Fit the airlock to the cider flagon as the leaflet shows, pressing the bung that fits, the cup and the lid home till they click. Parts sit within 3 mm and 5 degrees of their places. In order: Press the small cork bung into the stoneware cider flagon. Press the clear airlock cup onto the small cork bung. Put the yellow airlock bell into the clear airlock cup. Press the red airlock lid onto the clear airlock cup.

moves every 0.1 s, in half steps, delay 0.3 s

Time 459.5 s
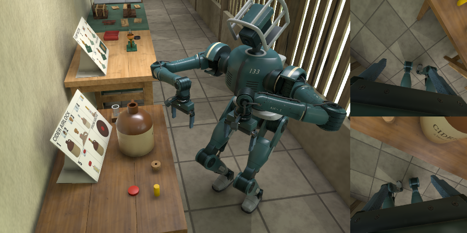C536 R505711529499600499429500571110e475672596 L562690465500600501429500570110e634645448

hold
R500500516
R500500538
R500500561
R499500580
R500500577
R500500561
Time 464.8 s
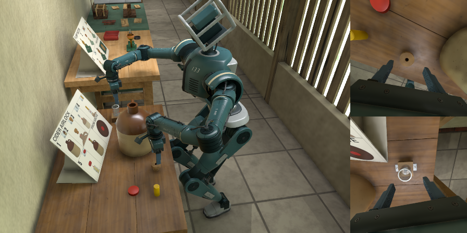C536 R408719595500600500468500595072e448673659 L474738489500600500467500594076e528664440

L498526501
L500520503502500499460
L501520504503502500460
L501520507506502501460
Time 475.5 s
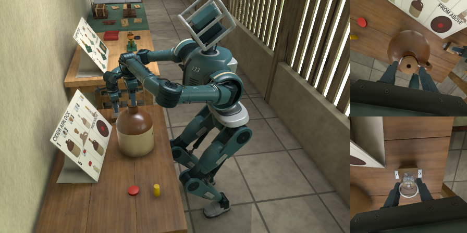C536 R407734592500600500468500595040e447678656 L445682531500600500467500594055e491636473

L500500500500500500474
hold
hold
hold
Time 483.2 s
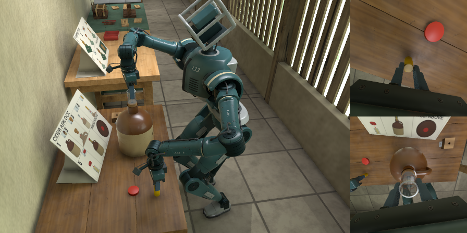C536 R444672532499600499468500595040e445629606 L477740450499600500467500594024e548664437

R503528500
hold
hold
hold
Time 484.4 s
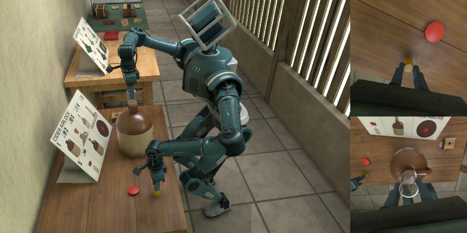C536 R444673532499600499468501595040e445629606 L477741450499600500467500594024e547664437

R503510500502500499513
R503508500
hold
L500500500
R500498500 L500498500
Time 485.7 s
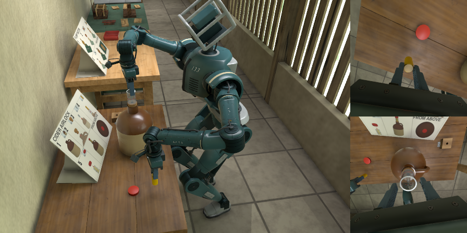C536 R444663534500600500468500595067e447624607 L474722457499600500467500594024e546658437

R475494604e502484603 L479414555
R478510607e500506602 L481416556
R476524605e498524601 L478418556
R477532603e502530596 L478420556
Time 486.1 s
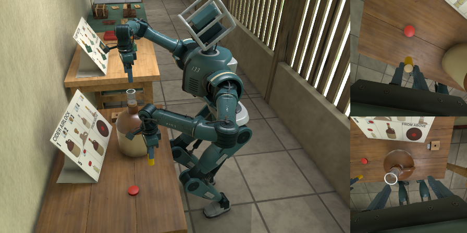C536 R440655552500600499468501595103e448620624 L470703468499600500467500594024e539653438

R479536599e506534592 L478420559
R479540599e514538588 L479422560
R477544600e518544588 L477420561
R478542594e523540581 L476422563
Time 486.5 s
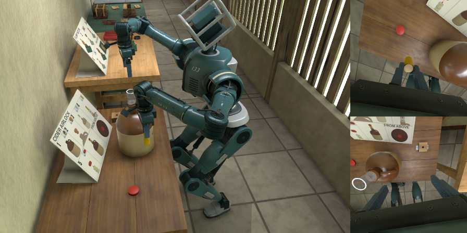C536 R435661574500600499468501595109e448626646 L465685481499600500467500594024e528645442

R482532578 L474426564e450444543
R486522557 L474428567e456434550
R494512531 L473430570e462428558
R497504510 L470436572500500500500e463432563
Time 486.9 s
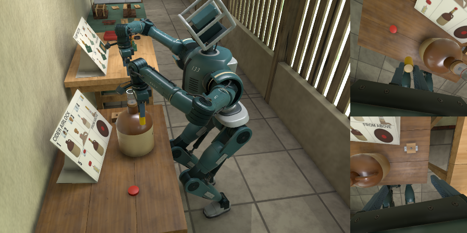C536 R431670594500600499468501595109e453634663 L460668494499600500467500594024e516635450

L468442576e458446566
L466450583e453460570
L463466585e453472573
L463482585
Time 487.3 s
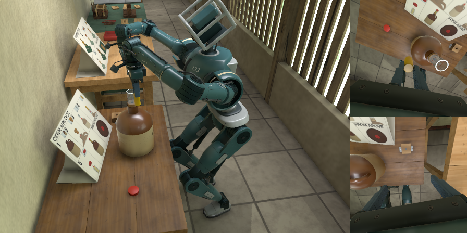C536 R430671598500600500468500595109e455636666 L454653510500600500467500594024e507621463

L470498572
L478508553
L487508528
hold
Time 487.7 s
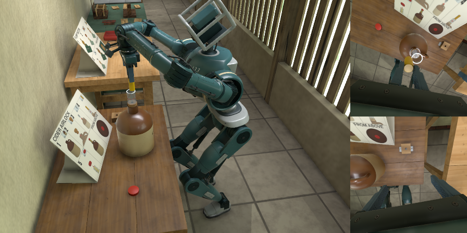C536 R430672598500600500468500595109e455636666 L446649528500600500467500594024e498616478

hold
hold
hold
L499520498
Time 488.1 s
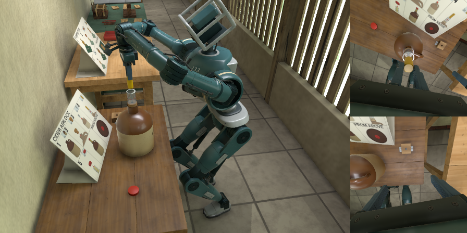C536 R430671598500600500468500595109e455636666 L445650531499600500467500594024e496616481

L499540498
L499550498
L500550500e499516486
L500550500e497514487
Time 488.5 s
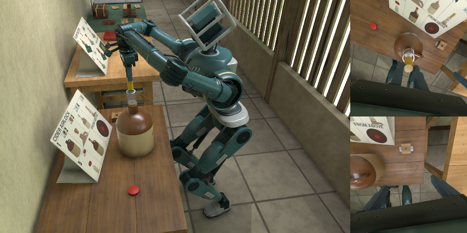C536 R430671598500600500468500595109e455636666 L445654531499600500467500594024e495618480

L500546500e497516487
R500500500 L502536499
L500524500
L500510500
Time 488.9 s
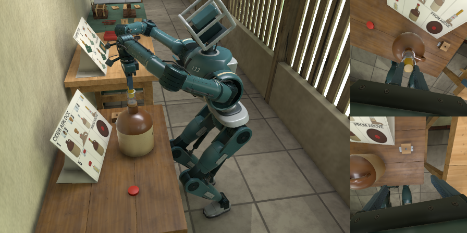C536 R430671598500600500468500595109e455636666 L445664531499600500467500594024e495622477

hold
hold
L500506500500500500511
hold
hold
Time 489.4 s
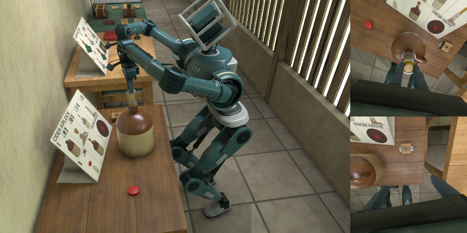C536 R430671598500600500468500595109e455636666 L445667531499600500467500594024e494623476

hold
L499494496
L499470493
L502450473500500500538
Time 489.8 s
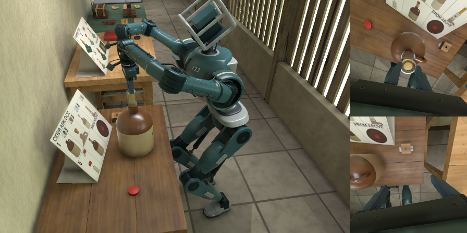C536 R430671598500600500468500595109e455636666 L445667532499600500467499594035e494623476

L506450439
L506474411
L507506400e541514442
L507536400e541524439
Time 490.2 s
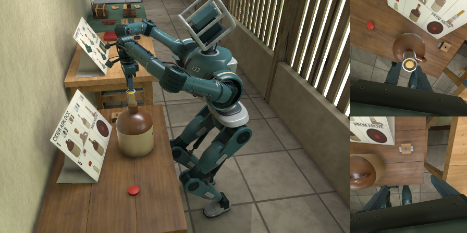C536 R430671598500600500468500595109e455636666 L445660527499600500467500594045e497621474

L507556405e538534442
L504568412
L504574421
L506580424
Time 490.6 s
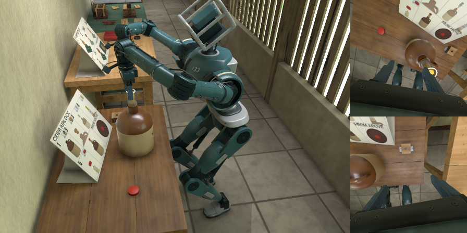C536 R430671598500600500468500595109e455636666 L446663506499600500467499594073e506626461

L505584429
L503586433e526542469
L503588436e527536473
L504590438
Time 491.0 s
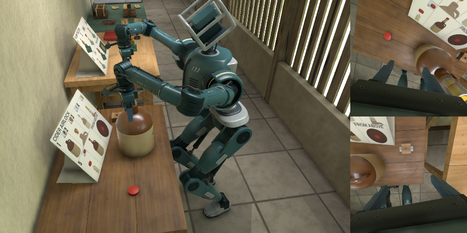C536 R430671598500600500468500595109e455636666 L447680489499600500467499594073e513637451

L506594439500500500500
L504594443
L502594448500500500500
L503598449e507536492
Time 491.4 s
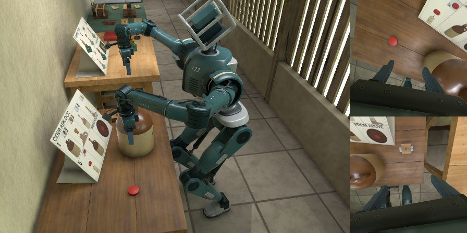C536 R430671598500600500468500595109e455636666 L448700475500600500467500594073e518646445

L504596451e508530494
L504598453
L502600455
L501588466
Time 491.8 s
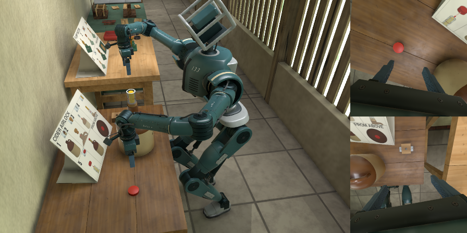C536 R430671598500600500468500595109e455636666 L449720463500600501467500594073e520654443

L501572476
L500546487
L501518494
L500504500
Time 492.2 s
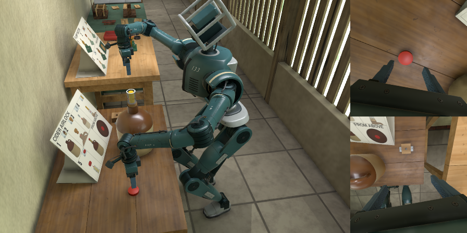C536 R430671598500600500468500595109e455636666 L450741455500600501467500594073e519662444

L500500500500500500500
hold
hold
L502516499
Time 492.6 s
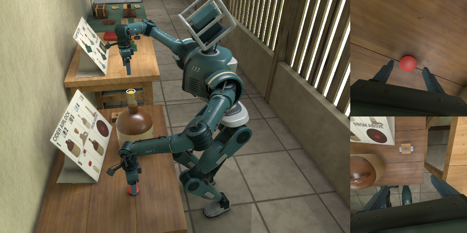C536 R430671598500600500468500595109e455636666 L450745453500600500467500594073e519664444

L503534498500500500490
L502536499
L501526502
hold
L500504500
